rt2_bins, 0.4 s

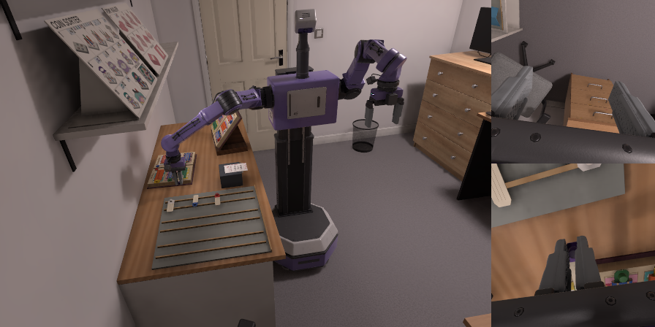R 267 -679 69, 0 0 -100, -7 -100 0, 12. L 589 139 410, 0 0 -100, 0 100 0, 94. Base. Camera 1563 -453 884, -86 7 -51, 13 99 -8

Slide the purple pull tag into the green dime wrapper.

0 129 129 114 128 128 128 228 128 128 128 128 128 128 0 128 128 128
